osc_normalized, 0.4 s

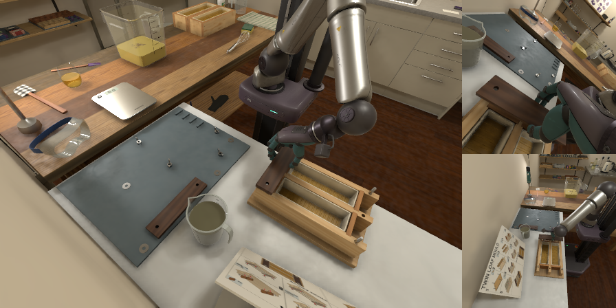R 402 241 121, 3 -1 -100, 5 -100 1, 45, tips 15 15 124, 23 75 126, 6 75 125, -10 43 56, -22 42 51. Base. Camera 848 344 625, -55 -35 -76, -59 81 5

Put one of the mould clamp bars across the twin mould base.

[-0.006, 0.007, -0.059, -0.009, 0.023, -0.016, 0.38, 0.000, 0.000, 0.000, 0.000, 0.000, 0.000, 0.000, 0.000, 0.000, 0.000, 0.000, 0.000, 0.000, 0.000, 0.000, 0.000, 0.000, 0.000]
